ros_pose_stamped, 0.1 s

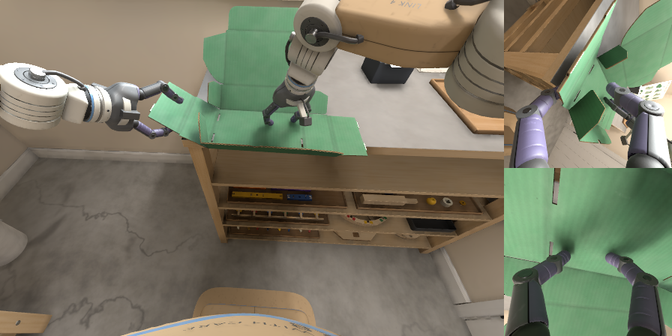R 566 -49 19, 35 10 -93, -27 96 0, 48, tips 0 -32 146, 0 32 147. L 497 215 81, 65 -47 -59, 45 -38 81, 53, tips 0 33 146, 0 -36 147. Base. Head 3 52. Camera 106 7 391, 61 4 -79, 6 -100 0
right_pose: {position: {x: 0.5659, y: -0.0495, z: 0.0192}, orientation: {x: -0.134, y: 0.973, z: 0.026, w: 0.185}}
right_gripper: {position: 0.0481}
right_thumb: {thumb_x: 0.0000, thumb_y: -0.0325, thumb_z: 0.1462}
right_index: {index_x: 0.0000, index_y: 0.0323, index_z: 0.1465}
left_pose: {position: {x: 0.4971, y: 0.2154, z: 0.0806}, orientation: {x: 0.802, y: 0.390, z: 0.213, w: 0.400}}
left_gripper: {position: 0.0527}
left_thumb: {thumb_x: 0.0000, thumb_y: 0.0335, thumb_z: 0.1461}
left_index: {index_x: 0.0000, index_y: -0.0359, index_z: 0.1471}
base: {forward: 0.0000, left: 0.0000, turn_left: 0.000}
head: {pan: 0.061, tilt: 0.907}

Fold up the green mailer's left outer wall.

right_pose: {position: {x: 0.5644, y: -0.0493, z: 0.0077}, orientation: {x: -0.136, y: 0.974, z: 0.025, w: 0.181}}
right_gripper: {position: 0.0746}
right_thumb: {thumb_x: 0.0000, thumb_y: -0.0394, thumb_z: 0.1473}
right_index: {index_x: 0.0000, index_y: 0.0515, index_z: 0.1483}
left_pose: {position: {x: 0.5032, y: 0.1964, z: 0.0994}, orientation: {x: 0.836, y: 0.394, z: 0.178, w: 0.339}}
left_gripper: {position: 0.0486}
left_thumb: {thumb_x: 0.0000, thumb_y: 0.0336, thumb_z: 0.1461}
left_index: {index_x: 0.0000, index_y: -0.0314, index_z: 0.1461}
base: {forward: 0.0000, left: -0.0001, turn_left: 0.000}
